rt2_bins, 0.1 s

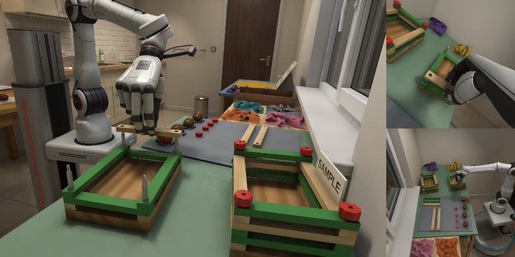R 452 -313 133, 1 -1 -100, 1 -100 1, 20, tips 22 46 176, 34 87 178, 10 87 177, -15 60 80, -31 59 73. Base. Camera 689 -908 347, -18 93 -32, 98 20 4

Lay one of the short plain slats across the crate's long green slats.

0 128 128 124 128 128 128 246 128 128 128 128 128 128 128 128 128 128 128 128 128 128 128 128 128 128
